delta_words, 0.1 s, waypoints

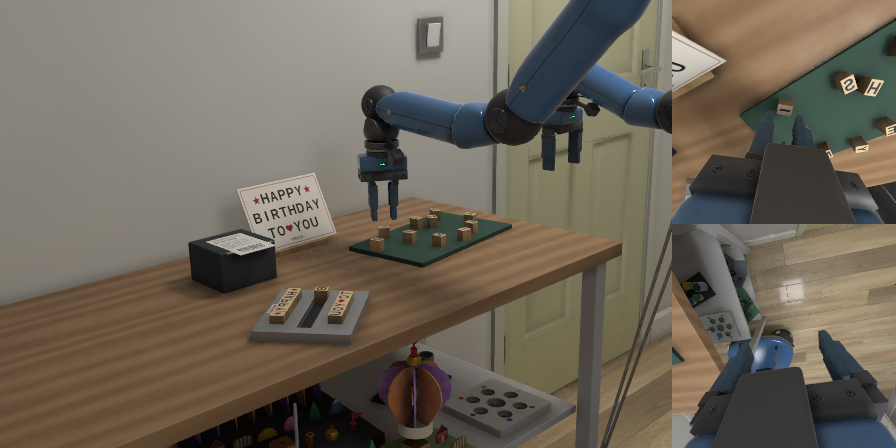R 516 408 1910, 0 100 0, 75 0 66, 94. L 79 441 1629, 0 100 -1, 100 0 9, 28. Base. Camera 505, -1 27 96, 100 4 0

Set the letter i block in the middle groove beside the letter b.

R right 0 L down 12 near 1 B500500500
